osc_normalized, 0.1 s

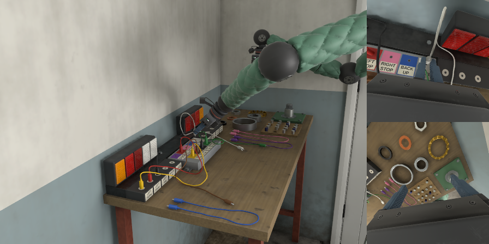R 887 5 256, 0 0 -100, 0 -100 0, 110. L 836 553 82, 65 27 -71, 39 -92 0, 12. Camera -274 1626 604, 71 -64 -30, -67 -74 -3

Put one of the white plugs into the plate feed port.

[0.000, 0.000, 0.000, 0.000, 0.000, 0.000, -1.00, 0.002, -0.001, -0.003, 0.000, 0.000, 0.000, 1.00]
